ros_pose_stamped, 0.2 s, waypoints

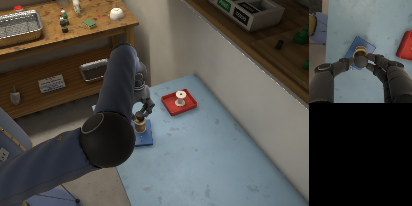R 691 129 135, 0 0 -100, 92 39 0, 33, tips 0 -29 176, 15 26 178, -15 26 178. Base. Camera 612 -594 1017, 14 66 -74, 98 -20 1
pose: {position: {x: 0.6909, y: 0.1289, z: 0.1346}, orientation: {x: -0.552, y: -0.834, z: -0.002, w: 0.001}}
gripper: {position: 0.0331}
thumb: {thumb_x: 0.0000, thumb_y: -0.0292, thumb_z: 0.1764}
index: {index_x: 0.0152, index_y: 0.0264, index_z: 0.1779}
middle: {middle_x: -0.0152, middle_y: 0.0264, middle_z: 0.1778}
base: {forward: 0.0000, left: 0.0000, turn_left: 0.000}

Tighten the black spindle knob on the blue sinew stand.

pose: {position: {x: 0.6919, y: 0.1280, z: 0.1341}, orientation: {x: -0.201, y: -0.980, z: -0.005, w: 0.001}}
gripper: {position: 0.0446}
thumb: {thumb_x: 0.0000, thumb_y: -0.0344, thumb_z: 0.1764}
index: {index_x: 0.0152, index_y: 0.0335, index_z: 0.1780}
middle: {middle_x: -0.0152, middle_y: 0.0322, middle_z: 0.1778}
base: {forward: 0.0000, left: 0.0001, turn_left: 0.001}
